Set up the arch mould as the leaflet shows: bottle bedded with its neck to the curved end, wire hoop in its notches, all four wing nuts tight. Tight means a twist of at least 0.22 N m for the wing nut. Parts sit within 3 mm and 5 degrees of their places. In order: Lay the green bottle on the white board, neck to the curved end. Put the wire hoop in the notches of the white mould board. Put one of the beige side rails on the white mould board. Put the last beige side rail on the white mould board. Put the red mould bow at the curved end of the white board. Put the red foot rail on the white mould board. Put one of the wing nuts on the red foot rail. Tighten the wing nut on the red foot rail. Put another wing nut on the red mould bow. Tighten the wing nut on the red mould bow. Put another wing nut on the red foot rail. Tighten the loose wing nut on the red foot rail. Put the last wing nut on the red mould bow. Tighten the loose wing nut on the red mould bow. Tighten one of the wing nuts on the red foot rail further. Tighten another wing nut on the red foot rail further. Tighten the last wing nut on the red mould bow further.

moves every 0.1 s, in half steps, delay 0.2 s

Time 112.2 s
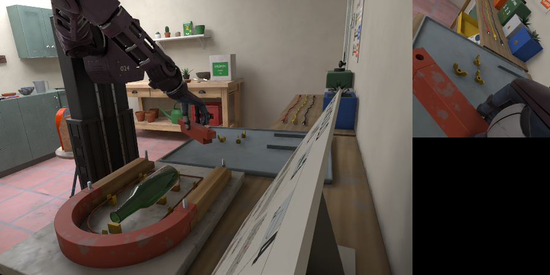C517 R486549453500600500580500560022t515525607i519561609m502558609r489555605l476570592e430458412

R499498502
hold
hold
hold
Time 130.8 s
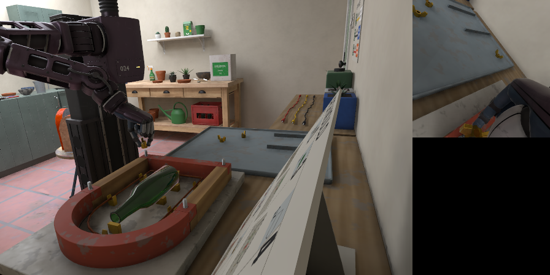C517 R454553425503600500600497501005t513526604i513549605m506538553r492534548l482534544e371483406

hold
R503500503499500502500
R505502504498500504500
R505504504
R503508503
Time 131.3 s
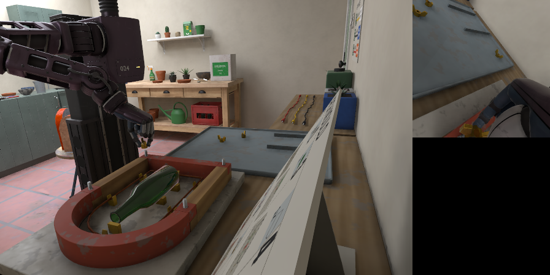C517 R454553425503600500600497501005t513526604i513549605m506538553r492534548l482534544e371483406

R501510503
R499510502
R499510502
R501512503
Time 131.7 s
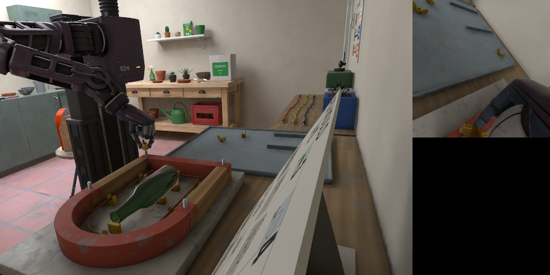C517 R455554425501600499600499501005t513526604i513549605m506538553r492534548l482534544e373483405

R502512501
R502510501
R502510501
R501510503
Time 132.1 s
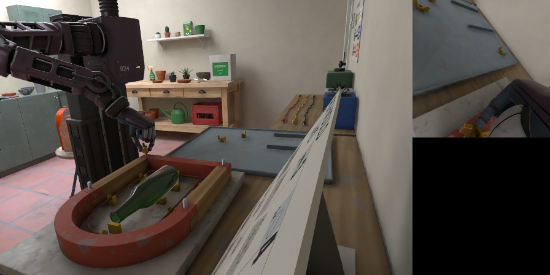C517 R455556425501600500600499501005t513526604i513549605m506538553r492534548l482534544e374484405

hold
hold
hold
R497500501t501508498i501493498r500501500
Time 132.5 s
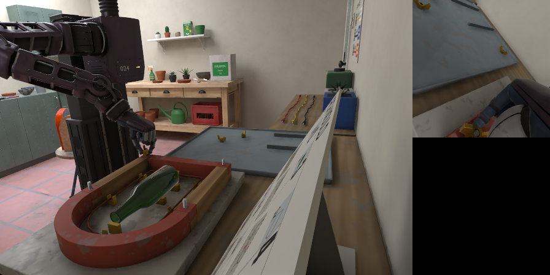C517 R455558425502600499600498501005t513526604i513549605m506538553r492534548l482534544e374485405

R495500502501500503500t500499500i500499500r500500499
R493500501t500498500i500502500r500499500
R491500500t500495500i500503499r500499500
R491498500t500489500i500511499m500500502r500500502l500500501
R490498502t500487501i500517499m500497504r500500503l500500503
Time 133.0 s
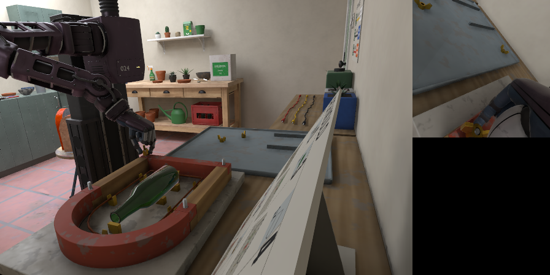C517 R454558425500600500600500501008t513525604i513553606m506538553r492534547l482534544e374484405

R493496501i500516499m500498506r500500506l500499502
R493498501i500507500m499499506l501498503
R495498502t500498500i500500501m499501505l501499503
R493498501501500503500i500497501m500501504r500500502l501499502
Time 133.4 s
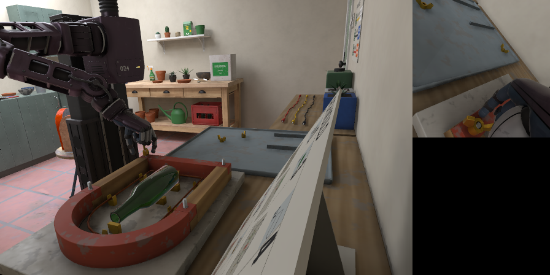C517 R452558425500600500600500501028t513512605i513570605m506535558r492534552l482534546e372484406

R497498497i500498500r500500502
R498498490l500500501
R493500482l500500501
R481500474l500500501
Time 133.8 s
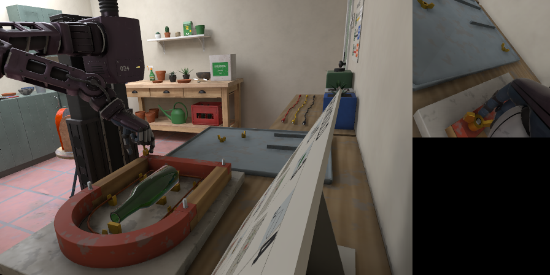C517 R451557424499600500600501501028t513512605i513568606m506536562r492534555l483532548e370484406

R471500481l500500501
R462500492
R463500510i500496500
R468500523i500495500
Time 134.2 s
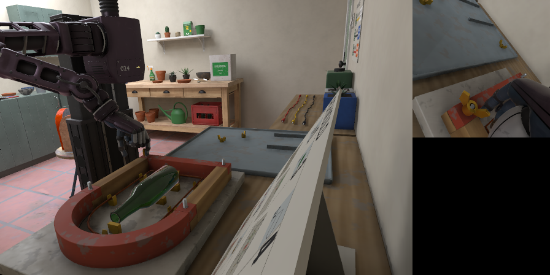C517 R447557420499600500600501501030t513511605i513571605m506537562r492534555l482532550e366484408

R480500535500500500500i500494500
R493500541
R510500542i501495500
R523500537
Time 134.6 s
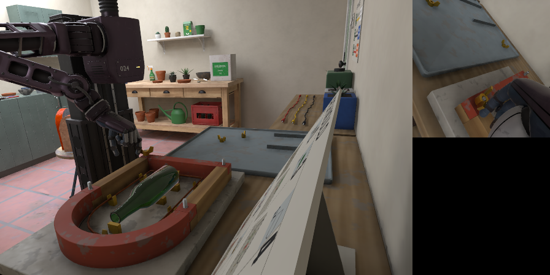C517 R442557424500600500600500500028t513511605i512568605m506537562r492534555l482533550e360484411

R535500524
R541500512
R539500496i501503501
R534500482i501505501
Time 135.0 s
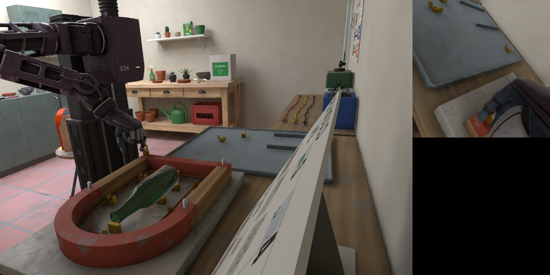C517 R445557430500600500600500500025t513511605i513562605m506537562r492534555l482533550e365484408

R523500469i500506501
R512500464i500506500
R495500463i499506500
R482500468i499505499
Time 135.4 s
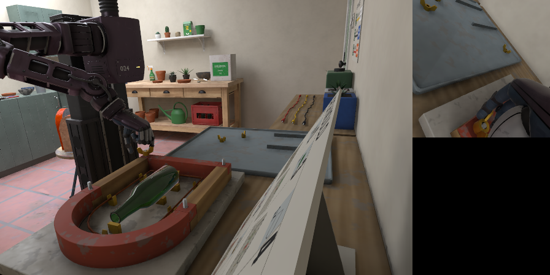C517 R451558426499600501600501501027t513511605i514565606m506537562r492534555l482533550e371484406

R469500477i498502499
R463500490i498499499
R462500507i498496500
R467500520i499494500
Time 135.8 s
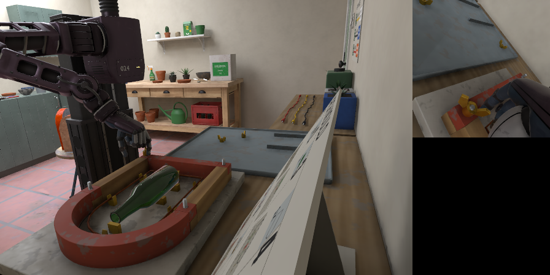C517 R447558420500600500600500501031t513511605i513574605m506537562r492534555l482533550e367484407

R476500533i500493500
R489500539i501492500
R505500542i502492500
R520500539
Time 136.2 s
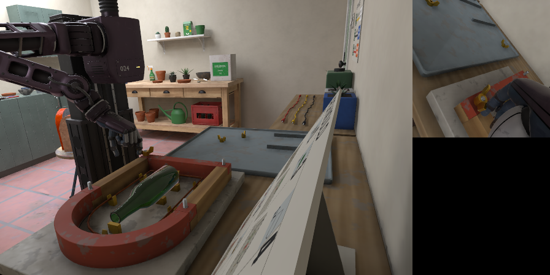C517 R442558424500600500600500500030t513511605i511571605m506537562r492534555l482533550e360484411

R533500528
R540500513
R540500498i501503501
R536500483i501504501
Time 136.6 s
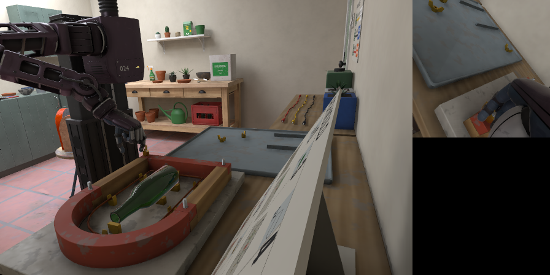C517 R445558430500600500600500500025t513511605i512562605m506537562r492534555l482533550e364484408

R526500472i501506501
R514500464i500506500
R497500463i499506500
R483500464
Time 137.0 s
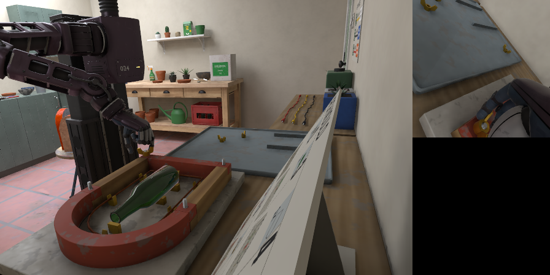C517 R451558426499600501600501501026t513511605i514564606m506537562r492534555l482533550e371484406

R471502476i498503500
R464500488i498499500
R463500505
R466500518i499495500
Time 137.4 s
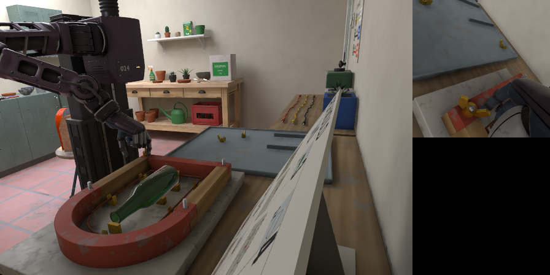C517 R447558420500600501600500501031t513511605i513574605m506537562r492534555l482533550e365484408

R475500531i500493500
R487500538i500492500
R502500540i501492500
R515500540i502493500
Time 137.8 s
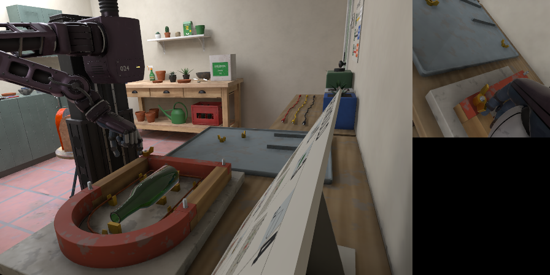C517 R442558423500600500600500501030t513511605i511572605m506537562r492534555l482533550e361484410

R530500531
R539500520
R541500501i501502500
R537500486i501504500
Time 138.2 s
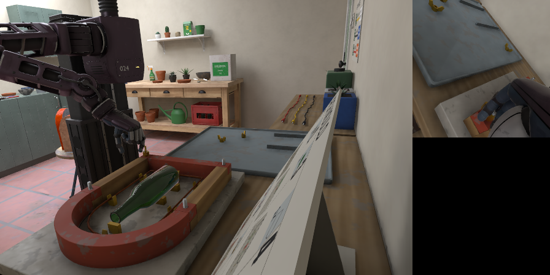C517 R445558429500600500600500500026t513511605i512562605m506537562r492534555l482533550e364484409

R527500473i501506500
R515500465i500507500
R499500462i499506500
R483502464i498505500
